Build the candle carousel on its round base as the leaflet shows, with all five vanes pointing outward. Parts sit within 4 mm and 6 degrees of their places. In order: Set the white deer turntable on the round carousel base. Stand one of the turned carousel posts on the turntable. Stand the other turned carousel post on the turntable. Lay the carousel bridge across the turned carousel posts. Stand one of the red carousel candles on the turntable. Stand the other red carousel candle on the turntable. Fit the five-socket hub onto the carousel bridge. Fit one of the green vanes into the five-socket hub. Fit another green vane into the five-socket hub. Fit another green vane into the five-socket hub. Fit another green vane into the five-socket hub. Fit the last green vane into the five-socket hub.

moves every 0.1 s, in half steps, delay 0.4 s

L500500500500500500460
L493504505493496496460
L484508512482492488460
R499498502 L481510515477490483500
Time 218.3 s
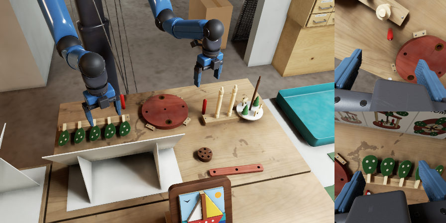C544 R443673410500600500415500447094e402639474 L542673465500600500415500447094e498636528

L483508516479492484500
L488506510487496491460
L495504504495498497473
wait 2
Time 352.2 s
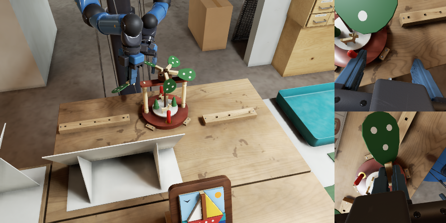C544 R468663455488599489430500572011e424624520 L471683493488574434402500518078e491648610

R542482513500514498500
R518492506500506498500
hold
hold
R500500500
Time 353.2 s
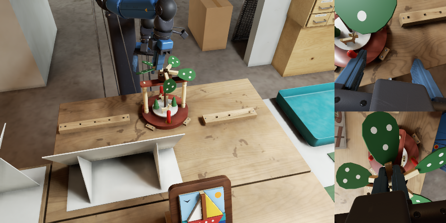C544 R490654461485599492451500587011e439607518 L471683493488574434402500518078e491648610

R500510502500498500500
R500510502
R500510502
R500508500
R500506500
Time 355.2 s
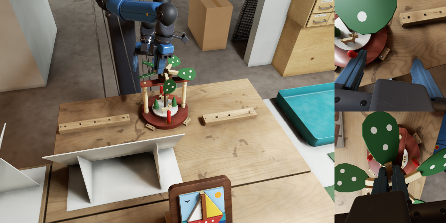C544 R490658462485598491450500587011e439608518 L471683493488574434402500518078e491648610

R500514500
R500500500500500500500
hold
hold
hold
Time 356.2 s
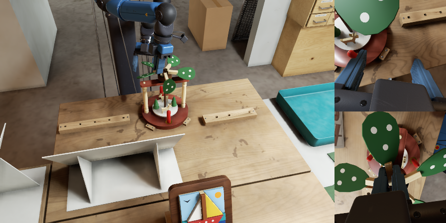C544 R490658462486599491450500586011e438609519 L471683493488574434402500518078e491648610

R500480500
hold
hold
hold
hold
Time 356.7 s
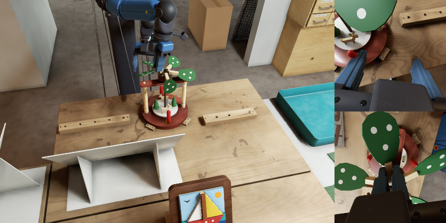C544 R490655462485599492450500586011e439608519 L471683493488574434402500518078e491648610

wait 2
R500504500
R500508500
R500510500
R500510498
R500508498
R500506500
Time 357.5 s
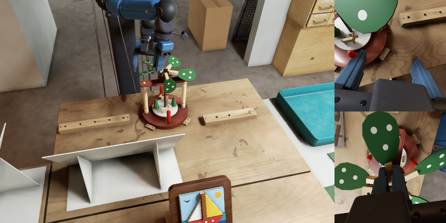C544 R490656462485598492450499586011e439608518 L471683493488574434402500518078e491648610

R500508502
R500510502
R500512500
R500510500
R500510500
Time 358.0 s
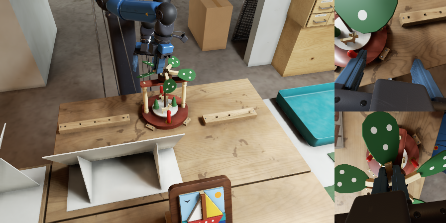C544 R490658462485598492450499586011e439608518 L471683493488574434402500518078e491648610

R500510500
R500506500
R500502500
hold
hold
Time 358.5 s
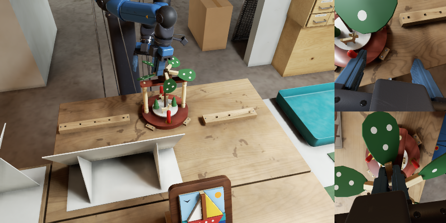C544 R490661462485598492450499586011e438608518 L471683493488574434402500518078e491648610

R500500500498500500513
hold
hold
hold
hold
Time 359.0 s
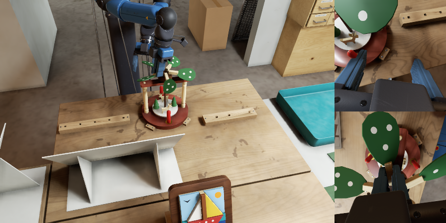C544 R490662462485598492450499586011e438609519 L471683493488574434402500518078e491648610

hold
hold
hold
hold
hold
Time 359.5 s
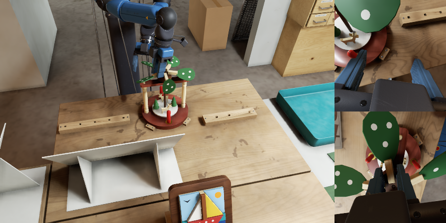C544 R490662462485598491450500586024e438609519 L471683493488574434402500518078e491648610

hold
R498474500
R490452498500496502500
R462454485496480508500
R431470470490464514500
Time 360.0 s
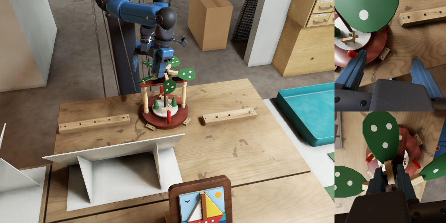C544 R490662462485598491450500586024e438609519 L471683493488574434402500518078e491648610

R403484460486456518500
R383496457484452518500
R373506467486462516500
R372514481490476512500
R372520493492486506500
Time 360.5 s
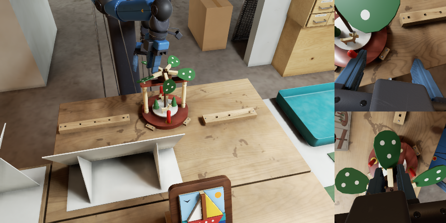C544 R482653458481597485438500578024e435613519 L472683493488574434402500518078e491648610

R374526501496494504500
R374528503498500504500
R376526505498502504500
R384526505
R396524504498502502500
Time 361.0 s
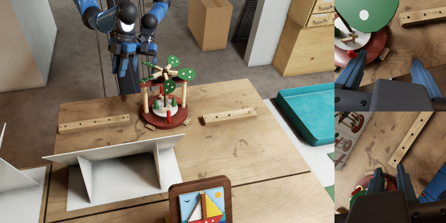C544 R448655451479592467417501556024e415634526 L471683493488574434402500518078e491648610

R424518504
R452512503
R478506501
hold
hold
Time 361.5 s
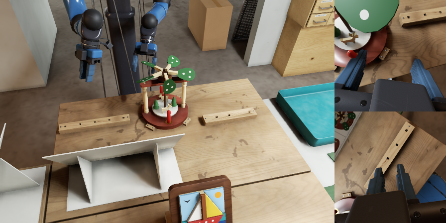C544 R416662452477591465417500556024e397645536 L471683493488574434402500518078e491648610

hold
L497500530
L495498564
L492498590
L492500600
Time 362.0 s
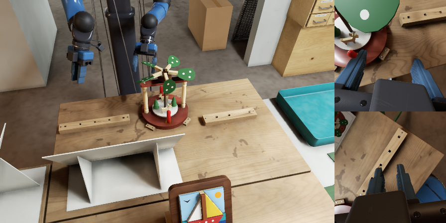C544 R409664452476591465417500556024e393646538 L471683493488574434402500518078e491648610

L494500582
L495500550
L497500522
hold
R498500498
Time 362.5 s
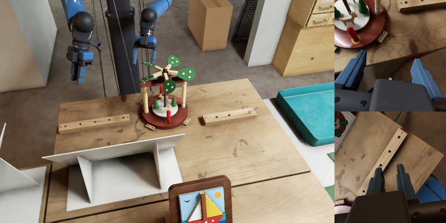C544 R409664452476591465417500557024e393646538 L470683514488575434402500518078e504637629

hold
hold
hold
L500500502
L500502502
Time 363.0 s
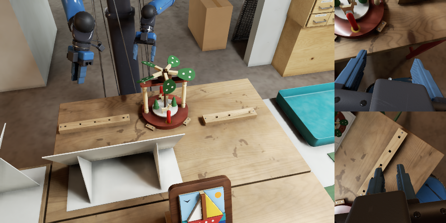C544 R409664452476591465417500557024e394646538 L469683518488574434402500518078e508635630

hold
hold
hold
hold
hold
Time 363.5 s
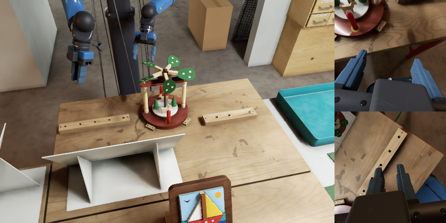C544 R409664452476591465417500557024e394646538 L469683518488574434402500518078e508635630

hold
hold
hold
hold
hold
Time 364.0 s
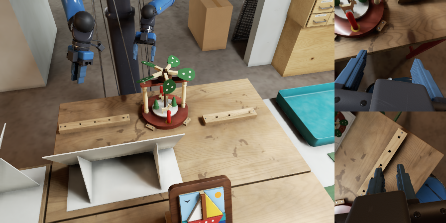C544 R409664452476591465417500557024e394646538 L469683518488574434402500518078e508635630

hold
hold
hold
hold
hold
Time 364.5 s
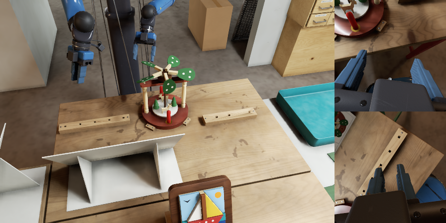C544 R409664452476591465417500557024e394646538 L469683518488574434402500518078e508635630

done
